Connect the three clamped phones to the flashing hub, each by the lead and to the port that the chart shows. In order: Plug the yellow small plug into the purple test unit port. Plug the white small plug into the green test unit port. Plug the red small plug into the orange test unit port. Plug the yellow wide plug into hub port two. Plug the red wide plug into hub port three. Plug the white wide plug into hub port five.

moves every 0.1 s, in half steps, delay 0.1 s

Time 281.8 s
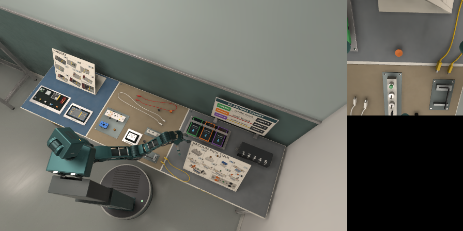C566 R493917378507600498420504440147t500416653i573542653m427542653e421895355

hold
R472498518500494496500t500506500i495497500m505497500
R432494545504482490500t500512500i490494500m510494500
R401490563505474484500t500511500i490494500m510494500
R394490568505474484500t500509500i491495500m509495500
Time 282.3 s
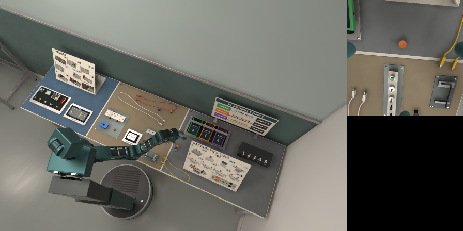C566 R485916384512599500426509433134t500425653i565538653m435538653e417900356

R394490568505474484500t500506500i491495500m509495500
R397492567504474486500t500505500i491495500m509495500
R398492566504474486500t500505500i491495500m509495500
R398492566504472486500t500507500i491495500m509495500
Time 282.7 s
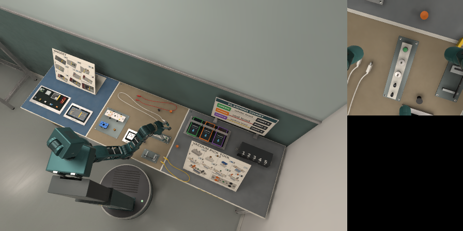C566 R462914399524597507442520421112t500433653i555532653m445532653e402910360

R397492567505472484500t500508500i490495500m509495500
R395492566505474484500t500508500i490494500m510494500
R398490566505474484500t500508500i490494500m510494500
R398490566506472487500t500508500i490494500m510494500
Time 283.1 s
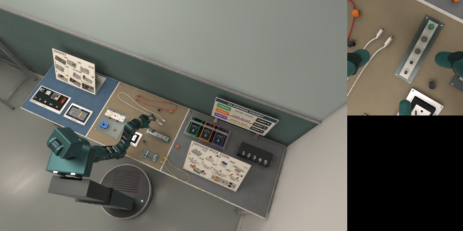C566 R440912413533593515461528412089t500442653i544525653m456525653e387916362

R399492567506472487500t500508500i490494500m510494500
R399492567505474484500t500508500i489494500m511494500
R398492566505474484500t500511500i489494500m511494500
R396492565505474484500t500512500i495497500m505497500
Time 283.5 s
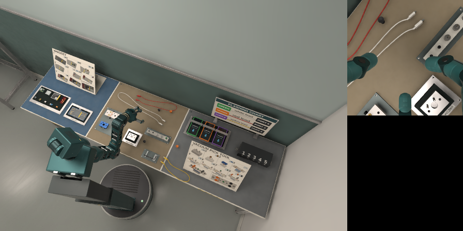C566 R419910428540588526483535408064t500452653i532518653m468518653e375919364

R398492566505474484500t500513500i495497500m505497500
R399492567505472484500t500513500
R399492567507472485500t500505498i492495497m508495497
R399492564506472487500t500514495i480489491m520488491
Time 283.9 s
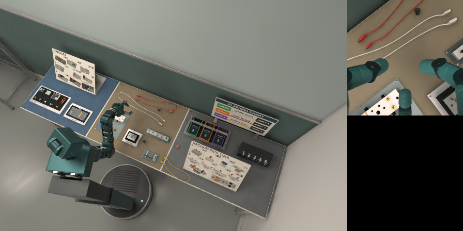C566 R397908442544582537506539408044t500468653i526515653m474515653e366920365

R399492564504472486500t500503499i498499499m502499499
R399490567505474484500t500509498i493496497m507496497
R399490567507474485500t500496503i511506505m489506505
R398492566507472485500t500497502
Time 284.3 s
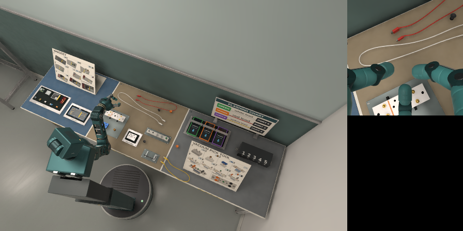C566 R375905456545575548528540413024t500476650i516509649m484509649e358919369

R399492564505472484500
R400492565505472484500
R399490567505472484500
R399490567507472485500
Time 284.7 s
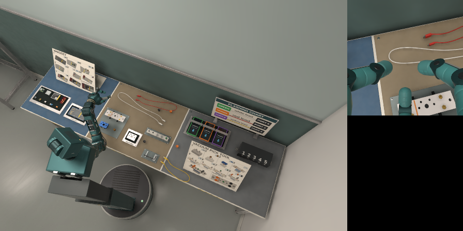C566 R354903471543568560549538422039t500472652i524514653m476514653e351916374

R425492548505480489500
R467498522
R495500504
hold
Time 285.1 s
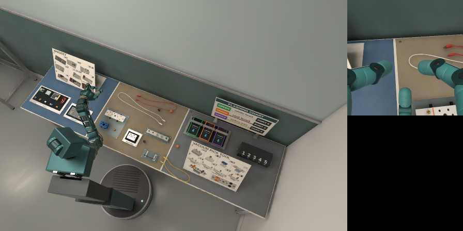C566 R341902479540564566560536428039t500472652i524514653m476514653e345913380

hold
hold
R500498500
R500490500e501492498
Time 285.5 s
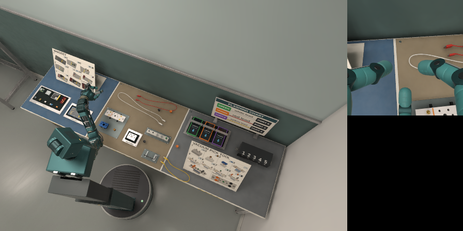C566 R341902479540564566560536429039t500472652i524514653m476514653e345913379

R500476500e501476498
R500460500e501462498
R500450500e501456503
R500448500500498500500e500456504
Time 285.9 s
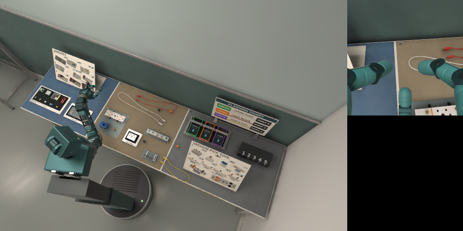C566 R341896479540564566560536429039t500472652i524514653m476514653e345908380

R500452500e501458503
R502458501500500500500e500458500
R500460500e501458498
R500458500e500458500
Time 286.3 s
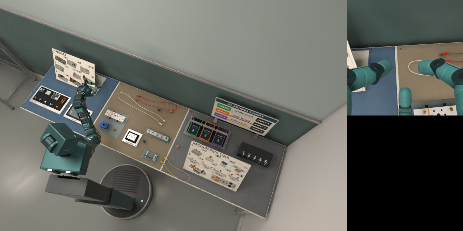C566 R341886479540564566560536429039t500472652i524514653m476514653e345899380

R500460500e500460500
R500462500e501460498
R500472500e503462492
R500484500e503476492
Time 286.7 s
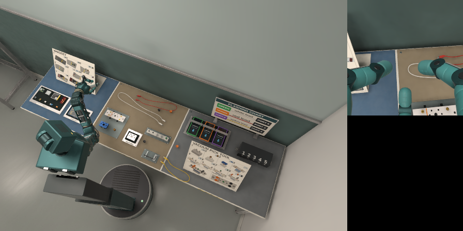C566 R341877479540564566560536429039t500472652i525514653m476514653e345890380

hold
hold
hold
R500498500
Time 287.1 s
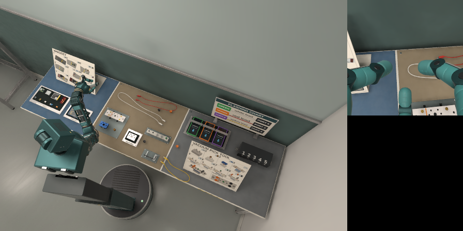C566 R341876479540564566560536429040t500472652i525514653m476514653e346887379

hold
B500500497
B499500490
B498500481
B496500471
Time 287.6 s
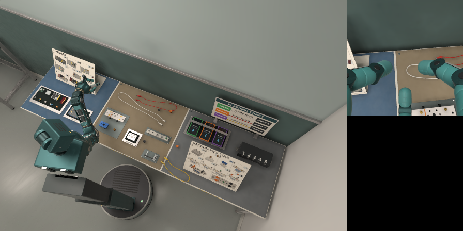C566 R344876479541564565559536428040t500472652i525514653m476514653e346887379

R503500499 B495500463
B495500456
R503498499 B495500449
B493500442
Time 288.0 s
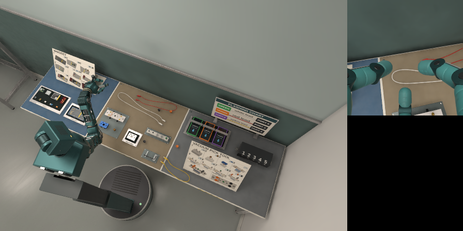C566 R362876477548564560551536422040t500472652i525514653m476514653e352887378

R502500501 B492500435
B492501430
B492501425
B491501423
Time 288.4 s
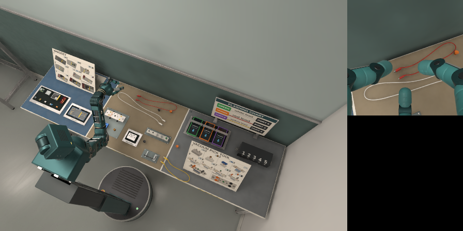C566 R393876470559564550534536413040t500472652i525514653m476514653e363887375

R501500498 B490501420
B490501417
B490501416
B490501416
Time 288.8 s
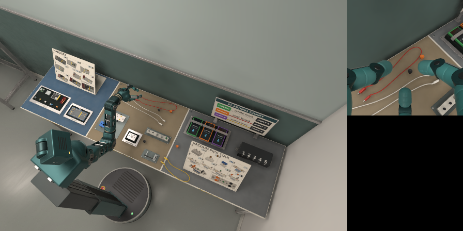C566 R427876453569564534512536408040t500472652i525514653m476514653e375887368

B490501417
B491501418
B491501421
B491501425
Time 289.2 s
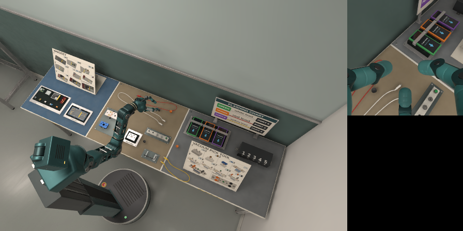C566 R457876428575564516490536407040t500472652i525514653m476514653e386887358

B492501429
B493501435
B493501440
R501500503 B494501447
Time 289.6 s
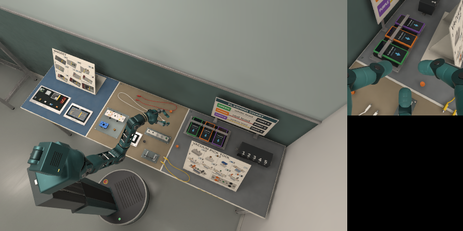C566 R476876402577564501471536411040t500472652i525514653m476514653e393887348

B495501454
B496501462
R499500502 B496500469
B497500478
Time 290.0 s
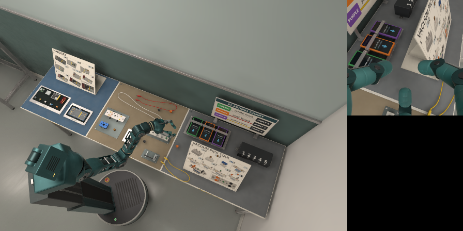C566 R486876384576564491460536416040t500472652i525514653m476514653e396887340

B498500486
R498500503 B500500494
B506500495
B514500489
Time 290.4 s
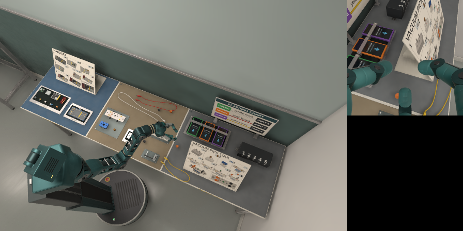C566 R488876379576564488457536418040t500472652i525514653m476514653e397887338

B523500480
R510504499 B531500472
B540499465
B547498457
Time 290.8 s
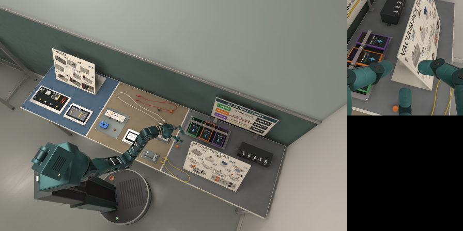C566 R502876374576563484452536420040t500472652i525514653m476514653e407887338

B554498453
R504500498 B560497450
B564497446
R504502498 B568496442
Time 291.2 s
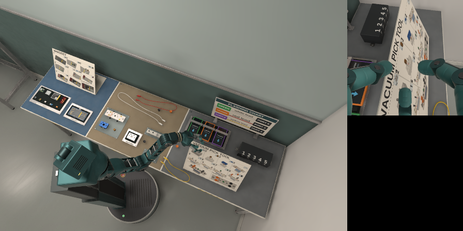C566 R533876356572563473441536428040t500472652i525514653m476514653e432887334

R502502497 B570496441
B572496440
B571496441
B570496442
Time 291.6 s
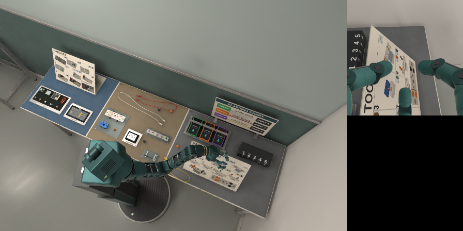C566 R569876328567564461430536439040t500472652i525514653m476514653e465887324

B568496444
B564496448
B559496452
B553497458
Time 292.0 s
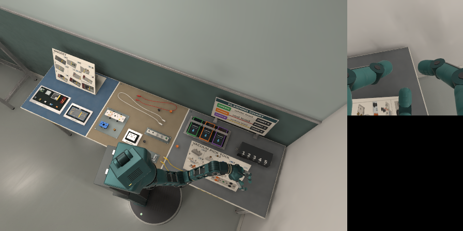C566 R598877296559564451420536451040t500472652i525514653m476514653e495887309

B547498465
B540498470
R495496504 B531498475
B522499483
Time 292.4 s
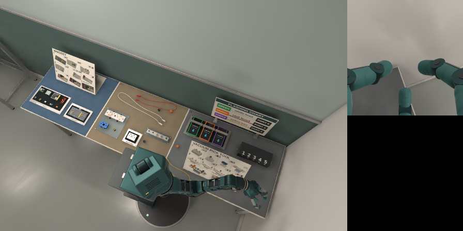C566 R614877272553564444416536460040t500472652i525514653m476514653e515887296

R495496504 B513499492
R494496506
hold
hold
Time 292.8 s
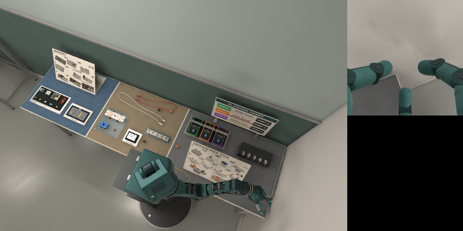C566 R618876268552564443415536462040t500472652i525514653m476514653e521887292

hold
hold
hold
hold
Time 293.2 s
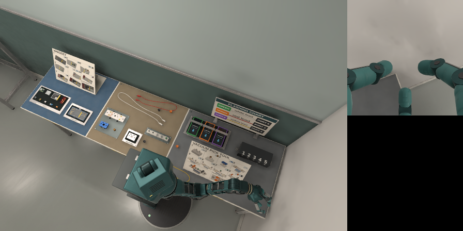C566 R617876268552564443415536462040t500472652i525514653m476514653e521887292

hold
hold
R475504543490490505500 B500500500
R455508587478480512500
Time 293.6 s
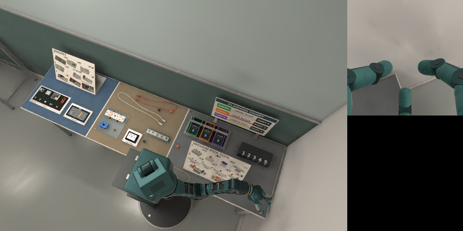C566 R617876268552563443415536462040t500472652i525514653m476514653e521887292

R442510608474478515500
R442510608474478515500
R442510608476476516500
R444510604476476516500
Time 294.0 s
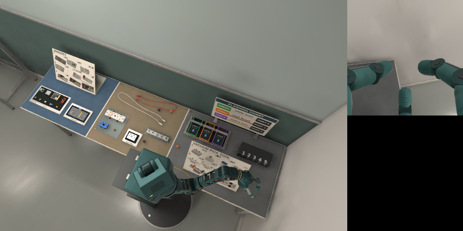C566 R605878291556558441420518442040t500472652i525514653m475514653e512891299

R445510603476478516500
R444510604476478516500
R444510604476478516500
R444510604474476515500
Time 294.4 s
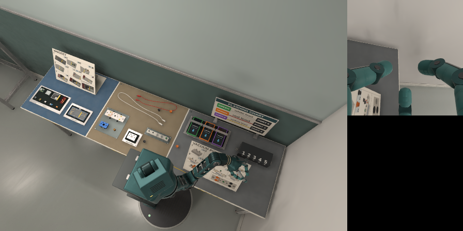C566 R593880313560554441431498428040t500472652i525514653m475514653e505892306

R443510606474476515500
R444510604476478516500
R445510603476478516500
R445510603476478516500
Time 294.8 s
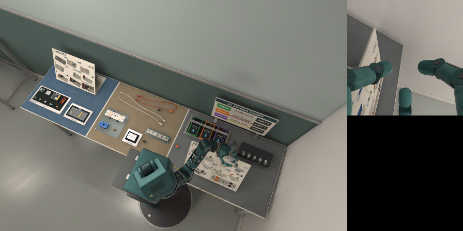C566 R581882336565549442445477420040t500472652i525514653m475514653e501891315

R445510600476478516500
R449508593479478515500
R462506573484484511500
R475504548490490508500
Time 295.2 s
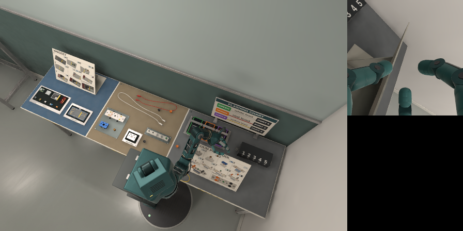C566 R570884356569546444462458418040t500472652i525514653m475514653e498888325

R489502521495494504500
hold
hold
hold
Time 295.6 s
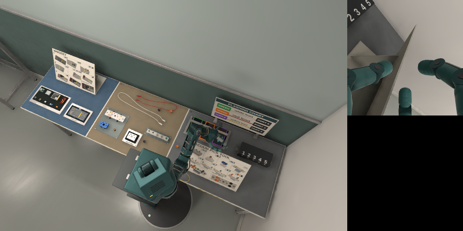C566 R568884361570546445466454418040t500472652i525514653m475514653e497886329

hold
R486542484t500505500i496497500m504497500
R475578468500498500500t500508498i489494496m511494496
R478570467t500502500i498499500m502499500
